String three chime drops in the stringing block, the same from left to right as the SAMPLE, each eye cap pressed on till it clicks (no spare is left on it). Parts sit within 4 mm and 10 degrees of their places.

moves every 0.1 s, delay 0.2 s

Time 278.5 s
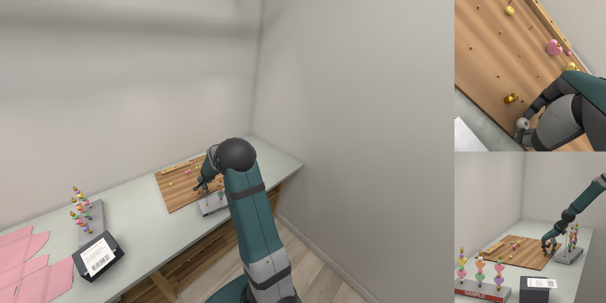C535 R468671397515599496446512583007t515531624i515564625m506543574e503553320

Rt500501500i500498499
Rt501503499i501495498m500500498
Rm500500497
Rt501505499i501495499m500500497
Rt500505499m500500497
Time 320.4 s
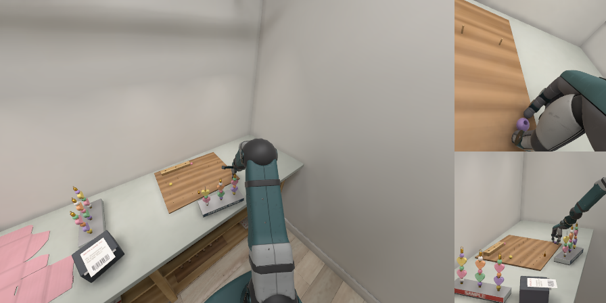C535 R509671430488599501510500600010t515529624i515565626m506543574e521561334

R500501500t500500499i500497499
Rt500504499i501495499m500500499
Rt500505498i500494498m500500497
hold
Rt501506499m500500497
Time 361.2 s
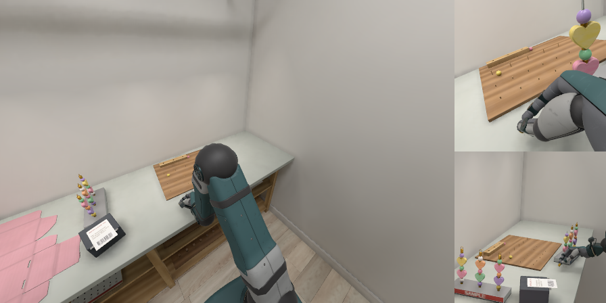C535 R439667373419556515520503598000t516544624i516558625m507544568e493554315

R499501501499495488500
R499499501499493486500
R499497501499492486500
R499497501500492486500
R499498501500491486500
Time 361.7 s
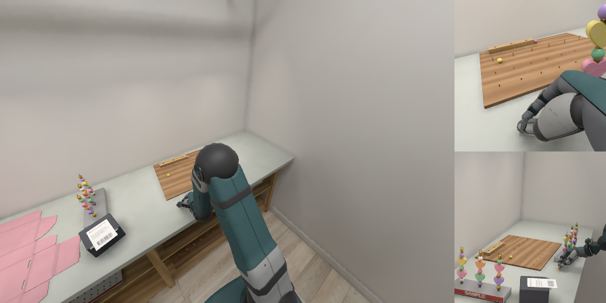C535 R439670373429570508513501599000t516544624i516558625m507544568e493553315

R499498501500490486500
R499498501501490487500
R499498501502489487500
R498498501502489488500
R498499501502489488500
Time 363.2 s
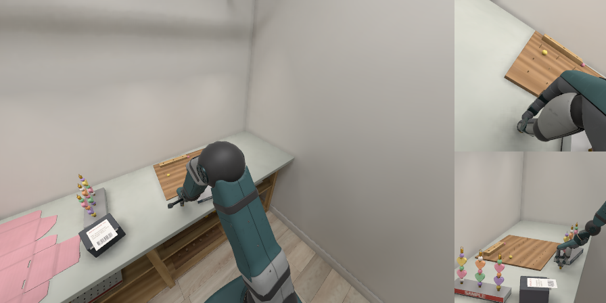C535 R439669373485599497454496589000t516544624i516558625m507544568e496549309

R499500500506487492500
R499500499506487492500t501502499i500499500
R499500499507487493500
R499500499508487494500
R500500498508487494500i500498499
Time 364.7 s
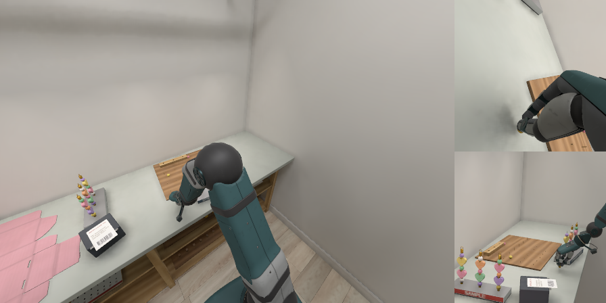C535 R439669373509595530413493548000t516544624i516559625m507544568e494549307

R500500501493510505500
R501500501493511506500
R501500501493512507500
R501500501493512507500
R501500501493512507500
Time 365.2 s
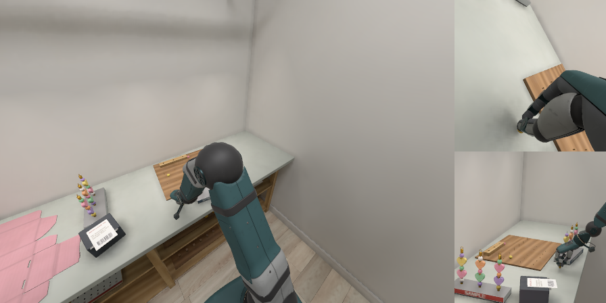C535 R439669373505598520421492561000t516544624i516559625m507544568e495549308

R501500501494512508500
R501500501494512508500
R501500501494512508500
R501501501495511508500
R502501501495511509500
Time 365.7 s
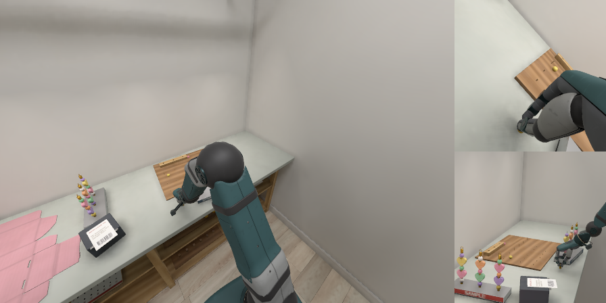C535 R439669373494600508437490577000t516544624i516559625m507544568e495549308

R502501500495512509500
R502500500495512509500
R501501500496511510500
R501501500497510510500
R501501500497509508500
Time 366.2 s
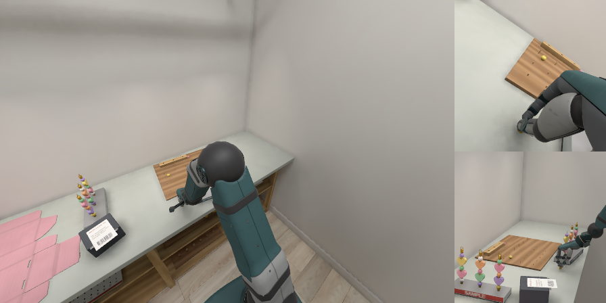C535 R439670373480598502456489589000t516544624i516559625m507544568e496549309

R501501500498506506500
R501504500499504503500
R501506500
hold
R500501500500500500500
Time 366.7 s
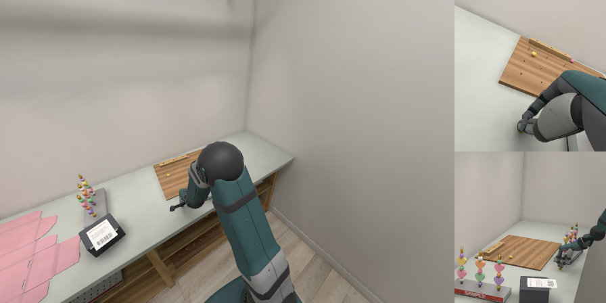C535 R439671373469595501468488594000t516545623i516559625m507544568e495550310

R500501500
hold
Rt498502500
hold
Rt499501500
Rt500500499i500499500
Rt501499500i500501500
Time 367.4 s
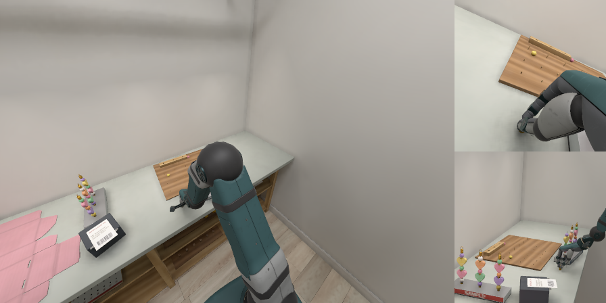C535 R439671373469595501468488594000t516545624i516559625m507544568e495550311

Rt501496500i500503500
Rt500494500i500505500
Rt499484500i500510500m500500502
Rt498483500i499506500m500499503
Rt498490501i499501501m500499504
R502498500
R508490503501500499500m500500502
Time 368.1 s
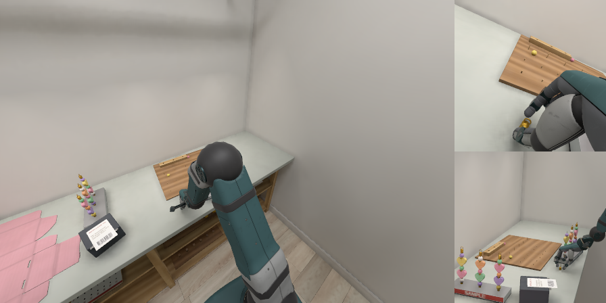C535 R439672373469595501468488594011t516529624i515568625m507543571e495550311

R515482506501500497500t500503500i500498500m499501502
R513481506502496493500t500502500
R506486504503490489500
R498492502504487487500
R495497500504486488500
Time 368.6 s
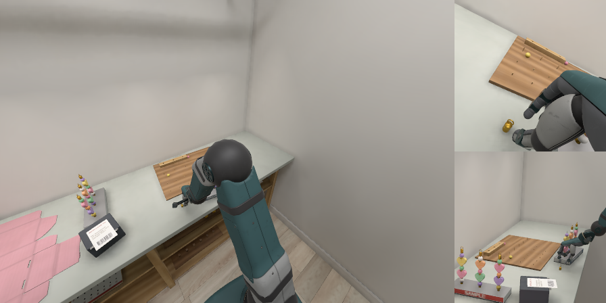C535 R443665375475597503464488593010t515529624i515565626m506544574e499547308

R493499499505485489500
R492500498506485489500
R492500498506485490500
R493501497506485490500
R493501497507485491500
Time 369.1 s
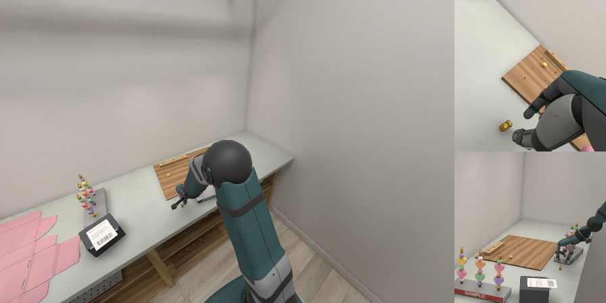C535 R441664375495600508439491579010t515529625i515565626m506544574e499546306

R492501498507485492500
R494500498506488493500
R495500498505491495500
R497500499503495497500
R499500499
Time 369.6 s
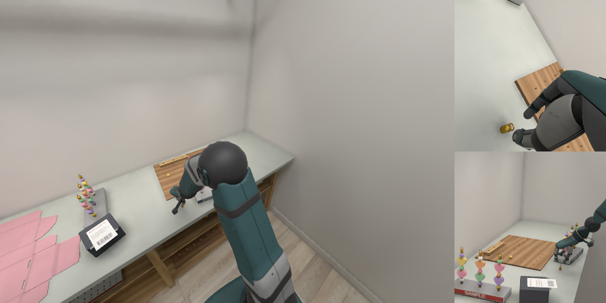C535 R439665375506598519421493561010t515529625i515565626m506544574e497547306

hold
hold
hold
hold
R500502501498503501500
R500503501496506503500
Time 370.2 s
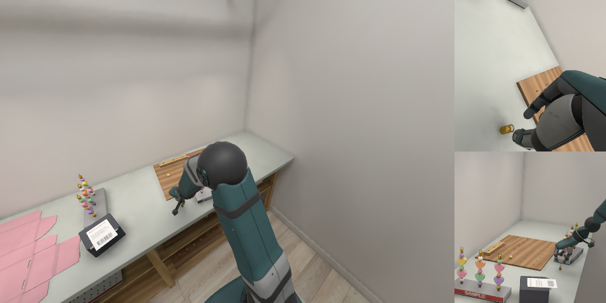C535 R438665374507598521419494558010t515529625i515565626m506544574e496547306

R501504502495507503500
R501504501495507503500
R501505501495507504500
R500506501496507504500
R501510502497505503500
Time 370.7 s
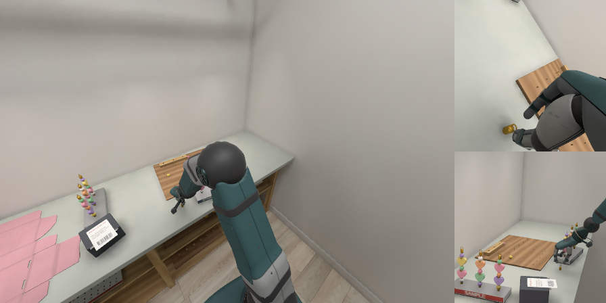C535 R438666375505599514425494566010t515529625i515565626m506544574e496548307

R501513501498503502500
R501510500499502501500
R500504500
hold
Rt500505500i501493500
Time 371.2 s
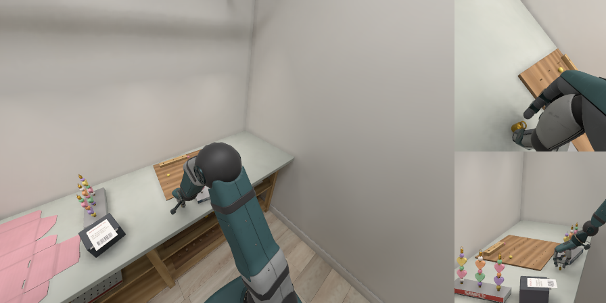C535 R438671375501600509431495572010t515529625i515565626m506544574e494550310

hold
Rt500505500i501493500
Rt500505500i500493500
Rt500505500i500493500
Rt500505500i501493499
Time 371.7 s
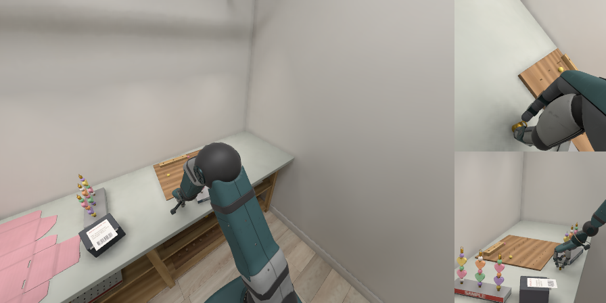C535 R438671375501600509431494572002t515534625i516558626m506544574e494550310

Rt500502499
Rt500506497i501493497m500500498
Rt501507497i501492497m501500497
Rt501508498
Rm500500497
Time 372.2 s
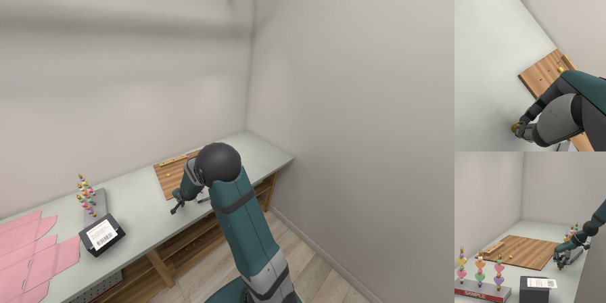C535 R438671375501600509431494572000t515537625i517553626m506544574e494550310

Rm500500497
Rm500500497
R500499500
R500489500m500500497
R501477501
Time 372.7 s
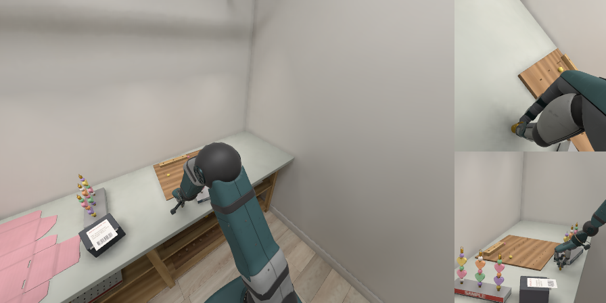C535 R438671375501600509431494572000t515538624i517552625m506544569e494550310

R507465506500502500500
R514457511500504500500t502507498m500501498
R520455517500505500500
R524456520500506500500
R527458523500507500500
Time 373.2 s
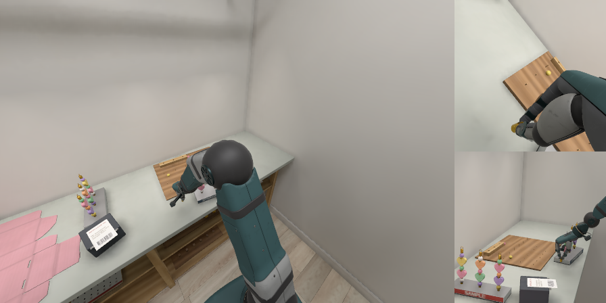C535 R441658377501600509433494574000t515539624i517552625m506544565e500545304

R529459525500508500500
R530460525500508500500
R529462525499508499500
R525468521500506499500
R520476516500505500500
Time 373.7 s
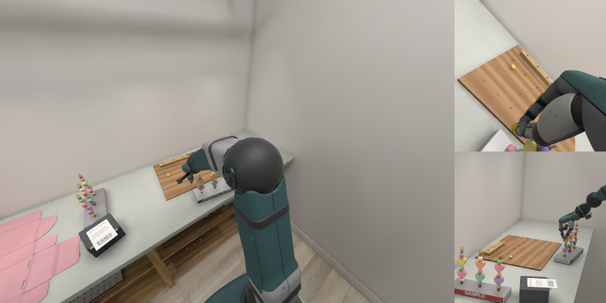C535 R452638387502600509442494581000t515539624i517552625m506545564e510540297

R512487509
R505496504
hold
R501500501
hold
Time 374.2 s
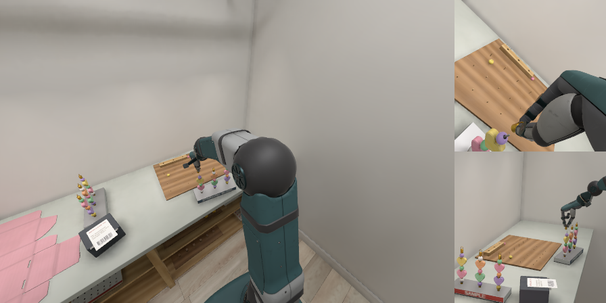C535 R462626394503600508449494586000t515539624i517552625m506545564e513539295

hold
R502503497500500500500
R504506495
R503508496
R501508499t502505498i501496499
R500507500t500502500i500499500
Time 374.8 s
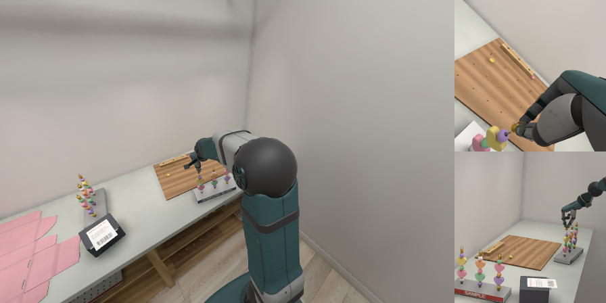C535 R462627394503600508449494586000t515539624i517552625m506545564e514538295

R500505500499501501500t500499500i500501500
R500503500499502502500t500496500i500503499
R500501500499503502500t500494500i499506500
R501501500499503502500t500493500i499509500m500500502
R501500500498503502500t500494500i499507500m500497505
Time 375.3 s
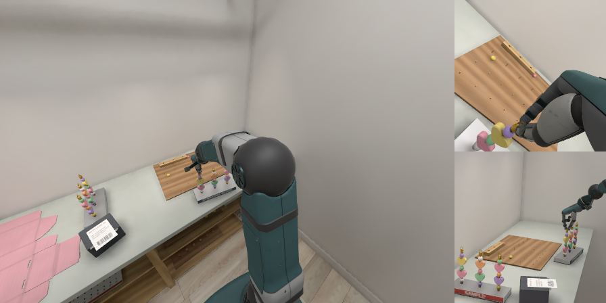C535 R463630393502600508450494587000t515537624i517553625m506545564e513539296

R501500500498503502500t500499500i499503500m500499504
R500500500499503502500t500501500
R500500500499503502500t500502500m500500502
R501500500499503502500m500500502
R501500500499503502500m500500502
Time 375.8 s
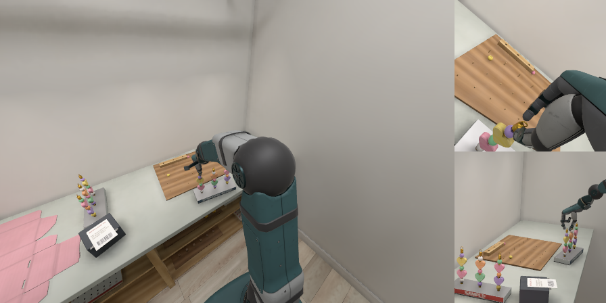C535 R463630393499600505455495589006t515531624i515561626m507544569e513539296

R500500500499503502500m500500502
R500500500499503502500m500500502
R500500500499504502500m500500502
R501500500499504502500m500500502
R501500500499503502500
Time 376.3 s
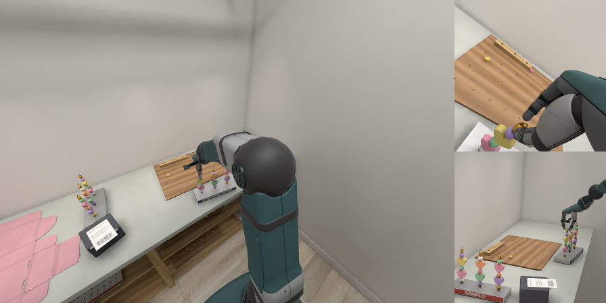C535 R463630393496600503460495592004t515533624i515561626m507543572e514539296

R500500500499503502500
R500500500499503502500
R501500500499503502500
R501500500499503502500
R500499500499503502500
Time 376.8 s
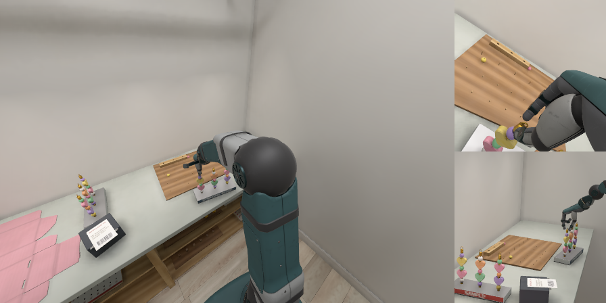C535 R463630393492600502466495594004t515533624i515561626m507543574e514539295

R500499500499503502500
hold
R501500500500501501500
hold
hold
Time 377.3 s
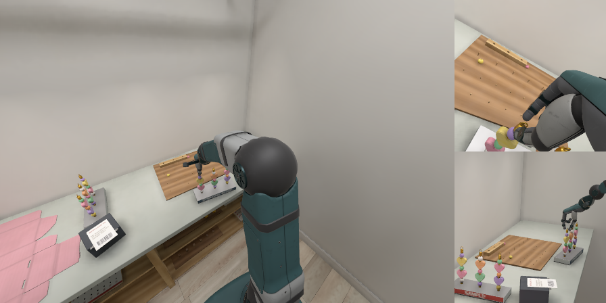C535 R463630393488599501471496596004t515533624i515561626m507543574e514539295

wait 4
Rt500505500i500495500
hold
Rt500505500i501494500
Rt500505500i501494500
Ri501494500
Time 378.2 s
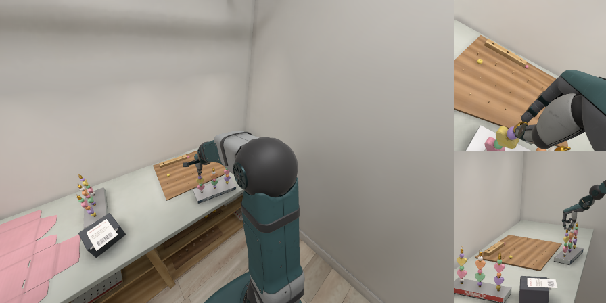C535 R463630393488599501471496596000t515536624i516558626m507543574e514539295

Rt500501499i500497498
R499500500t501505498i501494497m500500499
Rt501506497m500500497
Rt501507498
Rt501507498i501494499m500500497
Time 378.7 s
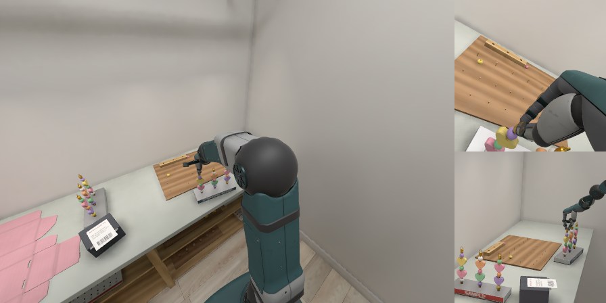C535 R463630393488599501471496596000t515539624i517552625m507543573e514539295

Ri501494498m500500497
Rm500500497
Rm500500497
R501501500
R501504500m500500497
